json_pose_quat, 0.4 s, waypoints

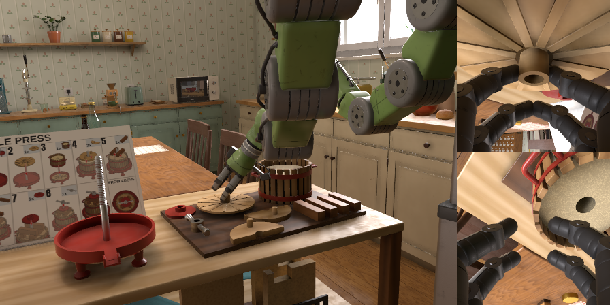R 600 -351 196, 26 16 -95, -51 86 0, 28, tips 18 -22 147, 18 22 147, -18 22 147, -18 -22 147. L 630 -54 66, 50 33 -80, -55 84 0, 20, tips 18 18 146, 18 -18 146, -18 -5 141, -18 5 141. Base. Camera -257 604 413, 77 -60 -21, -62 -78 -4
{"right": {"position": [0.600, -0.351, 0.196], "rotation": [0.150, -0.263, 0.952, 0.043], "gripper": 0.028, "thumb": [0.018, -0.022, 0.147], "index": [0.018, 0.022, 0.147], "middle": [-0.018, 0.022, 0.147], "ring": [-0.018, -0.022, 0.147]}, "left": {"position": [0.630, -0.054, 0.066], "rotation": [0.304, -0.271, 0.909, 0.091], "gripper": 0.020, "thumb": [0.018, 0.018, 0.146], "index": [0.018, -0.018, 0.146], "middle": [-0.018, -0.005, 0.141], "ring": [-0.018, 0.005, 0.141]}, "base": [0.000, 0.000, 0.000]}

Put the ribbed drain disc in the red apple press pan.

{"right": {"position": [0.599, -0.351, 0.196]}, "left": {"position": [0.624, -0.004, 0.140], "rotation": [0.301, -0.298, 0.901, 0.100], "gripper": 0.006, "thumb": [0.018, -0.011, 0.131], "index": [0.018, 0.022, 0.123], "middle": [-0.018, 0.020, 0.126], "ring": [-0.018, -0.020, 0.126]}}
